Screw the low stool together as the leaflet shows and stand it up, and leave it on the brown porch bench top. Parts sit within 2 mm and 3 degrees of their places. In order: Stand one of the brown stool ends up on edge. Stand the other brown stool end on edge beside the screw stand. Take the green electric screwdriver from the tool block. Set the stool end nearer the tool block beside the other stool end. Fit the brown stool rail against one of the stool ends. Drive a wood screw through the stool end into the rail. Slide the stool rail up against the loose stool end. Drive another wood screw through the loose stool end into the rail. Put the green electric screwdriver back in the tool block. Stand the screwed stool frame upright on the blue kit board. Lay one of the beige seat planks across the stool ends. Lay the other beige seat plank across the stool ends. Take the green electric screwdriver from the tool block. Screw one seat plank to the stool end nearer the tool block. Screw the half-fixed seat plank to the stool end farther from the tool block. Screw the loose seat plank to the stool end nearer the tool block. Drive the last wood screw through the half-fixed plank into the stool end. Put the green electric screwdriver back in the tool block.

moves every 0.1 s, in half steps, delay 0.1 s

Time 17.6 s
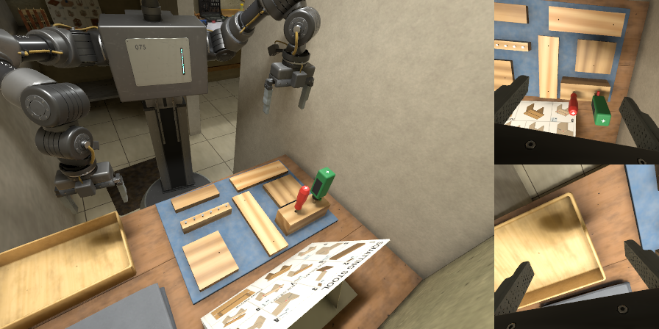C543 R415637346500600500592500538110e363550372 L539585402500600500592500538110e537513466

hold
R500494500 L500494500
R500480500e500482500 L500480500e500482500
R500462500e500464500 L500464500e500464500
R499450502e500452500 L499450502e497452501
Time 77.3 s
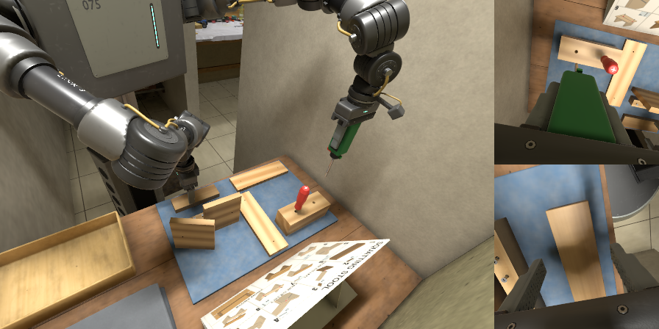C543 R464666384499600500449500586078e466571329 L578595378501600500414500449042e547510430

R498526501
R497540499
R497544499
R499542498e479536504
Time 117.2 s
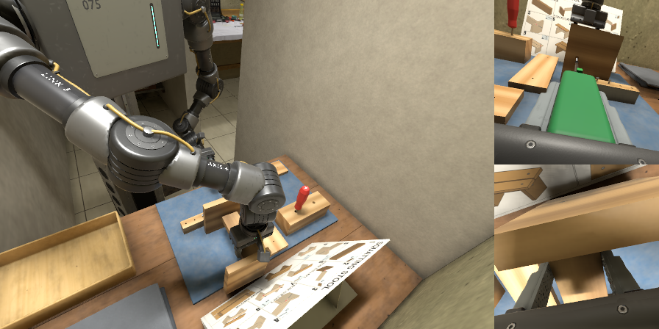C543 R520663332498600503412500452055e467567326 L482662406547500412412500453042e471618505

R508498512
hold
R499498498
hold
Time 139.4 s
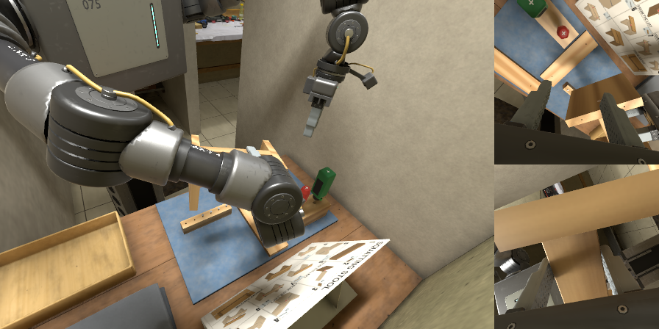C543 R512597357479522595490596475054e463546307 L545579369491598484464481408060e548501440

L384506467496460511500
L385508468496460511500
L387508472498462510500
L389504475498462510500
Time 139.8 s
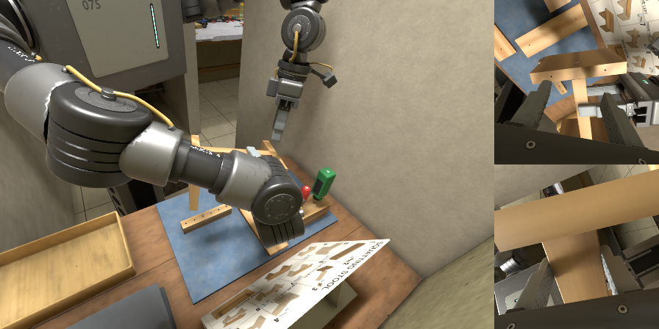C543 R512597357479522595490596475054e463546307 L522581362490597479492478403060e546504433

L395496479499462507500
L410492485499466507500e475488454
L436500488500476504500e478490462
L464512491499488503500e489506474
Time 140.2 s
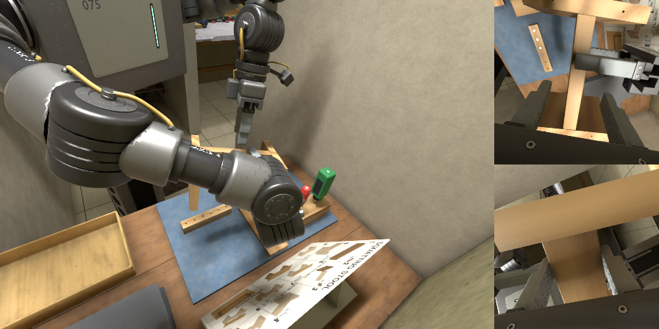C543 R512597357479522595490596475054e463546307 L503580357491596475517477404060e542503424

L485512496501494502500
hold
hold
hold
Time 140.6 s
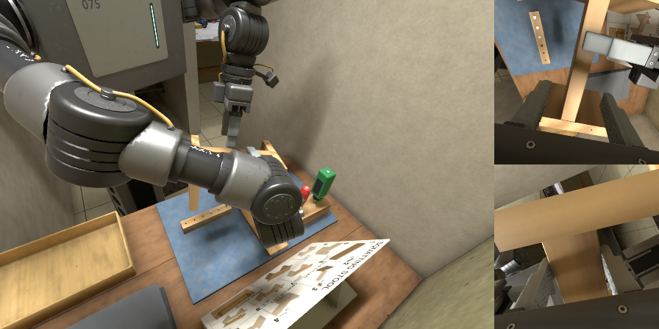C543 R513597357479522595490596475054e463546307 L500582357491597475522478405060e541504422

hold
L496514497
L497530490
L496542488
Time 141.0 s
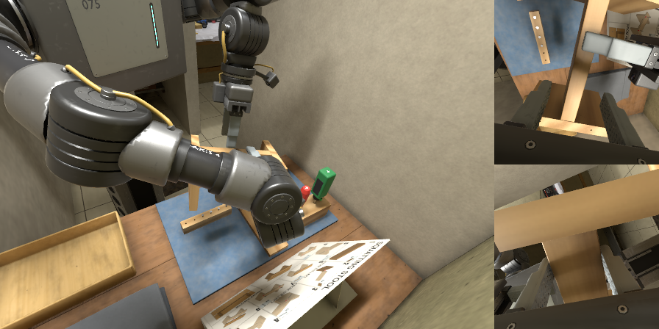C543 R512597357479523595490596475054e463546307 L500584356491597475521478405060e541506421

L495544487
L496542488498500501500
L495536491
L497520495
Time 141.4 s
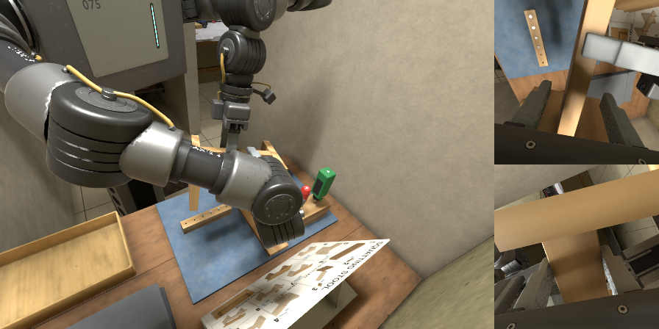C543 R512597357479522595490596475054e463546307 L499593353491596475522478405060e542513418

L497506499
hold
L498498501500500500460
L498498501500500500460
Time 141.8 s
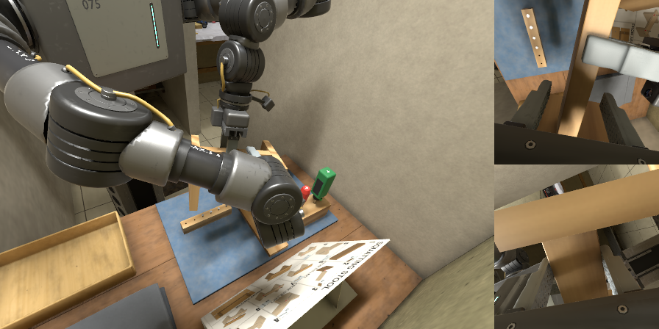C543 R512597357479522595490596475054e463546307 L499594353490596475522477405060e542514417

L498498501500500500460
L498500501500500500460
L500500500500500500463
hold
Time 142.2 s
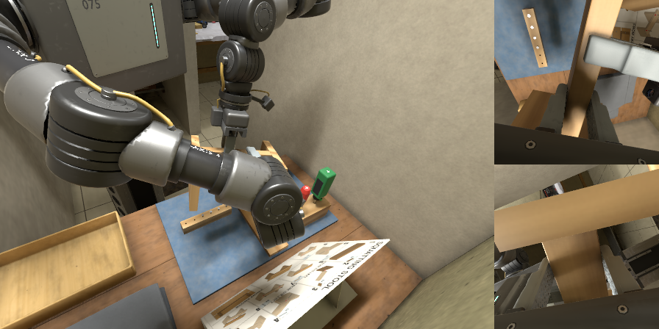C543 R512597357479523595490596474055e463545307 L499594353490596476521478405022e541514417

hold
hold
B498500496
B494500483
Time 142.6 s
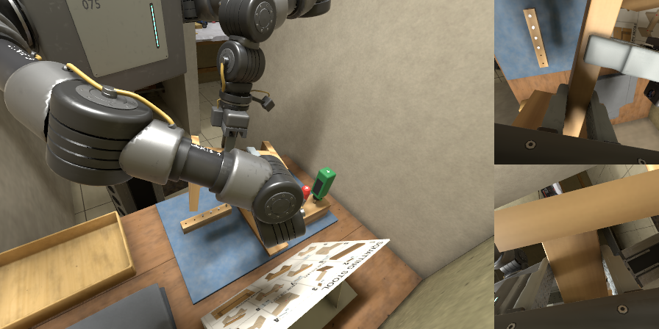C543 R512597357479523595490596474054e462545307 L499595353490597476521479405022e541514417

B487500465
R491494500 L494496497 B481501450
L488496495 B477501440
R488494500503502501500 B475501436
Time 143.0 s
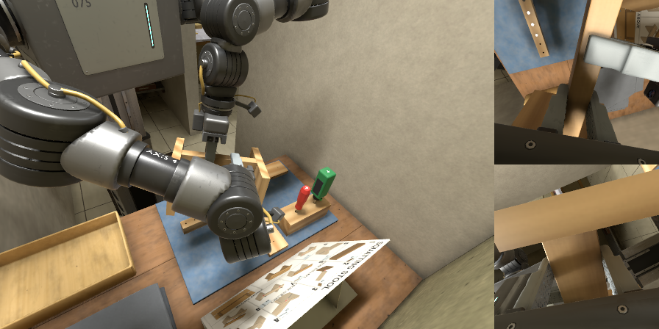C543 R496597348493523597486596476054e440545306 L482595346486597478508479403022e533514403

B476501439
B479501445
B484501459
B491500477
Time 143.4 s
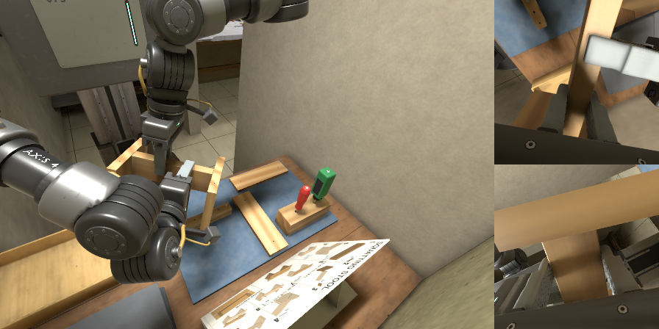C543 R475597341509524597483596478054e414545308 L461594341483597480492479403022e521514389

R506498503
L507500499
hold
hold
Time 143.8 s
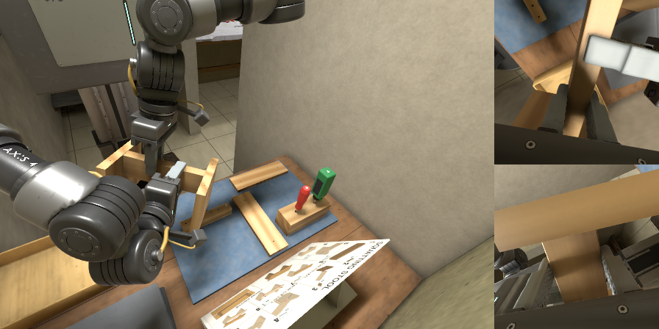C543 R475597340510524597482596478054e412545309 L461595341483597481490479403022e521514388

hold
hold
L499498499497498500500
hold
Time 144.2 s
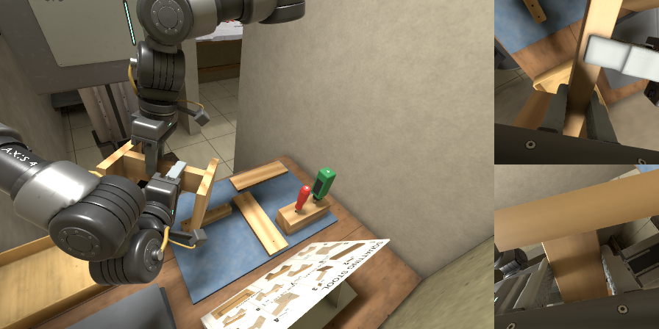C543 R474597340510524597483596478054e412545308 L460594341483597480490479403022e521514388

hold
hold
hold
R497498503500500500530 L497498503500500500500
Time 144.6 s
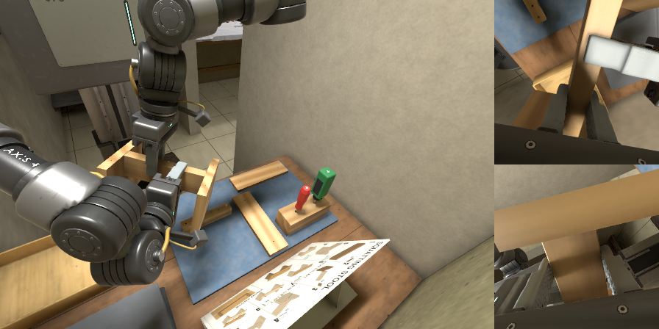C543 R474597340510523597482596478054e412545309 L460594341483597481491479403022e521514388

hold
hold
L500498500
hold
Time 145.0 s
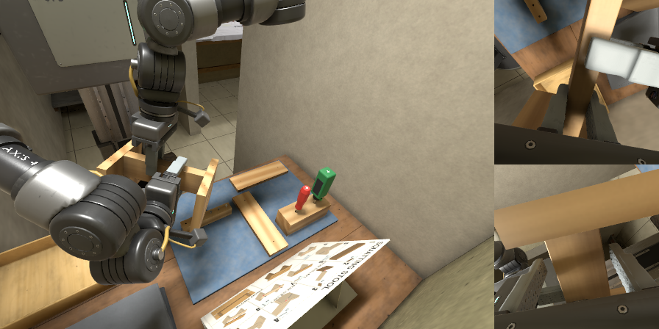C543 R474597340509524597482596478084e412545309 L460595341482597481491479403022e521514388

hold
hold
hold
R499498493
R497494475
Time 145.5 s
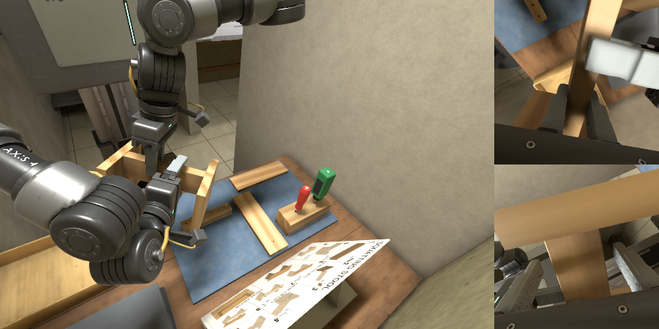C543 R474597340510523597482596479084e412545309 L460595341482597481491479403022e521514388

R496488453
R493484431
R489484424496500499500 L506502500501498499500
R483492429487500499500 L520514500503492497500
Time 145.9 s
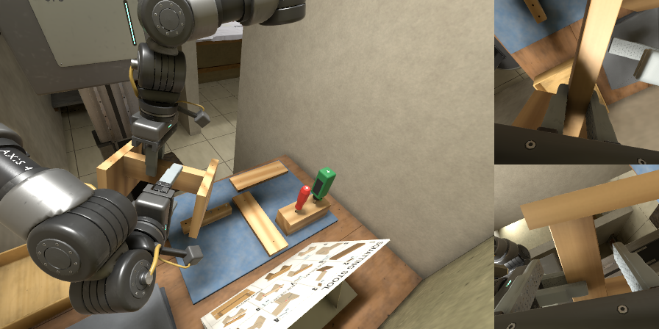C543 R473594327510524597482596478084e414544310 L460595341483597481491479403022e521514388

R480504446477498500500 L540532500506484497500
R479518470467498501500 L559550500510476499500
R475530486460498500500 L574566500513472499500
R470536490459496499500 L578578499514468497500
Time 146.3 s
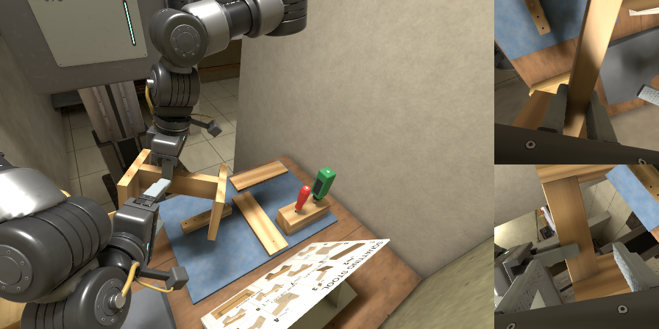C543 R469597320509544590483589458084e410536306 L471605340486598486505486401022e524521390

R465538487459496499500 L574586494514466494500
R462540484459496499500 L568592489516464493500
R460540483459496499500 L561594484516464493500e484554482
R459542482459496499500 L557596483516464490500e472552477
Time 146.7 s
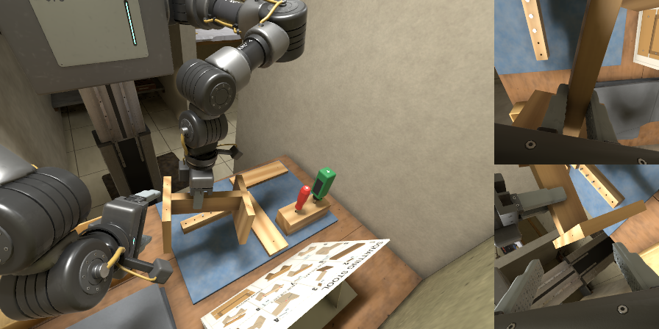C543 R462606317507567574485574434084e402527301 L486625338491599494530497405022e524534389

R459542482459496499500 L552594482513466490500
R460540480459496499500 L545588477511470489500
R460540480460496500500 L535576482510476490500
R462538479460496500500 L518556487504488493500
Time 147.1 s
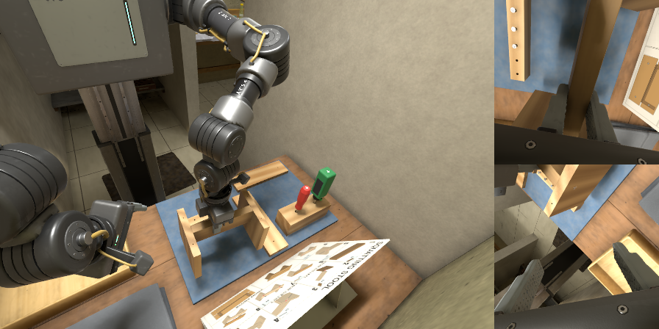C543 R454614313506585553488553416084e394523297 L495644335498600502549503413022e516546383

R460536477459496499500 L504536496
R463534480459496499500 L499512501
R466528480460496500500e483494494 L499498501
R470526482463498500500e486502494
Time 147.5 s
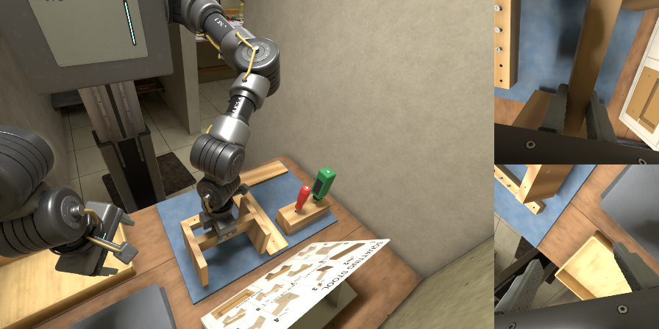C543 R446621308505596527491527404084e389520296 L496649334499600502551502414022e514549383

R476522484469498500500e490504496
R482516487475498500500e494506497
R489510492484498501500e493506496
hold
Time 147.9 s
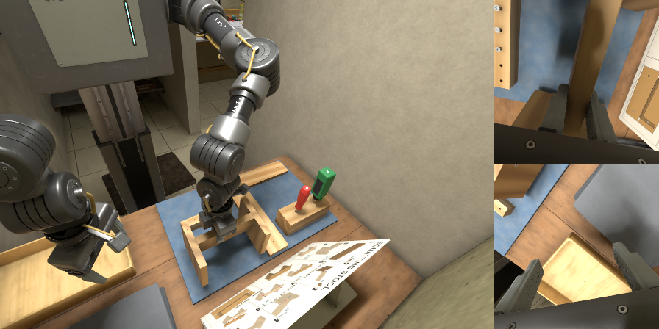C543 R443625305505599510492510401084e388521295 L496649334499600502551502414022e514549383

hold
R499498501500500500500
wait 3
L500494500
L500492500
hold
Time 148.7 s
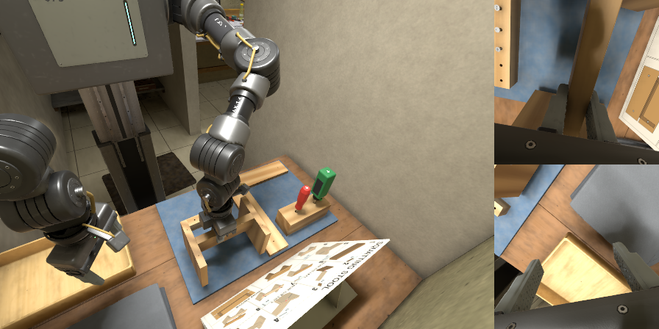C543 R442625305505599509492510401084e387521295 L496649334499600502551502414022e514549383

R499500501
hold
hold
L501504501
L501514501
